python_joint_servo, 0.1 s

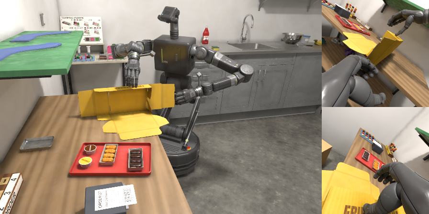R joints 100 11 -77 68 58 -58 36, 686 53 184, 24 12 -96, 86 43 27, 64, tips 16 7 125, 21 86 125, 4 86 125, -12 87 122, -28 89 109. L joints 14 74 -33 125 147 -1 -11, 430 167 52, 12 -94 -32, -99 -10 -8, 47, tips 15 -16 124, 21 -78 126, 4 -78 125, -12 -78 122, -28 -80 110. Torso joints 189. Base. Camera 1689 670 595, -82 -38 -42, -43 90 2
right.servo_j([1.753, 0.194, -1.338, 1.195, 1.009, -1.016, 0.628])
right.gripper.move(0.064)
right.move_thumb(0.016, 0.007, 0.125)
right.move_index(0.021, 0.086, 0.125)
right.move_middle(0.004, 0.086, 0.125)
right.move_ring(-0.012, 0.087, 0.122)
right.move_little(-0.028, 0.089, 0.109)
left.servo_j([0.252, 1.294, -0.581, 2.187, 2.558, -0.021, -0.194])
left.gripper.move(0.047)
left.move_thumb(0.015, -0.016, 0.124)
left.move_index(0.021, -0.078, 0.126)
left.move_middle(0.004, -0.078, 0.125)
left.move_ring(-0.012, -0.078, 0.122)
left.move_little(-0.028, -0.080, 0.110)
torso.move(0.189)
base.move(0.000, 0.000, 0.000)

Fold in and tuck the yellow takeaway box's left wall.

right.servo_j([1.731, 0.201, -1.352, 1.211, 0.981, -0.998, 0.648])
right.gripper.move(0.079)
right.move_thumb(0.017, -0.008, 0.123)
right.move_index(0.021, 0.087, 0.125)
right.move_little(-0.027, 0.089, 0.109)
left.servo_j([0.256, 1.296, -0.583, 2.186, 2.560, -0.024, -0.193])
left.move_middle(0.004, -0.077, 0.125)
